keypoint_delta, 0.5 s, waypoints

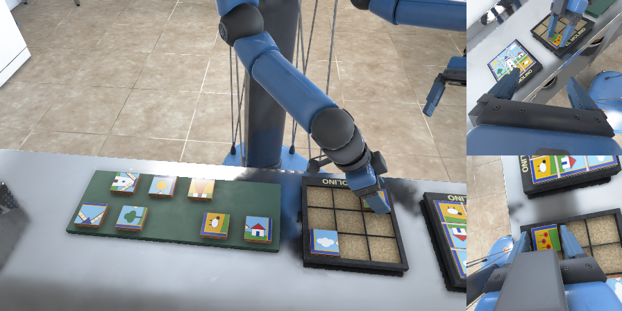R 305 603 451, 59 81 -6, -12 0 -99, 64. L 467 487 578, -42 66 -63, -55 37 75, 94. Base. Camera 642, -1 73 69, 100 1 0

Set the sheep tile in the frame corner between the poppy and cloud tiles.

R500495500501500507500499491 L500500500 B500500500
